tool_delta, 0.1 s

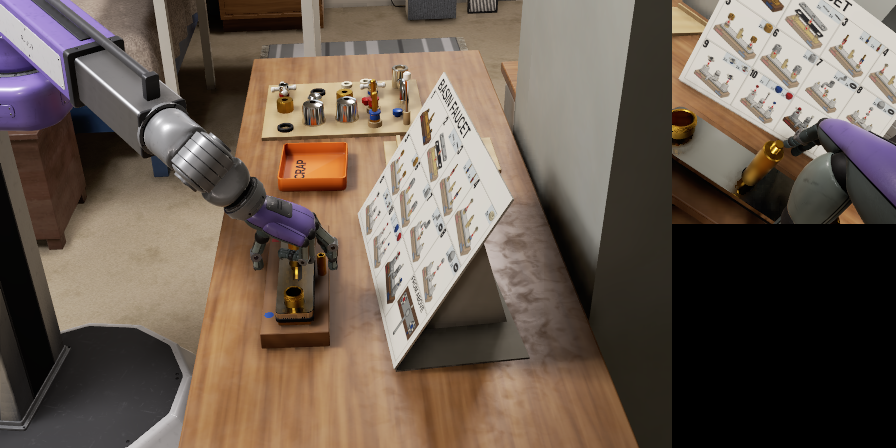R -91 749 1100, 1 99 13, 100 -1 2, 93, tips 15 -9 122, 24 103 119, 6 104 123, -9 32 79, -19 32 74. Camera 824, -2 53 85, 100 4 0

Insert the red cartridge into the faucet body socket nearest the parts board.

R523505474500499500486t500511500i500491503m500491500r500500500l501500497
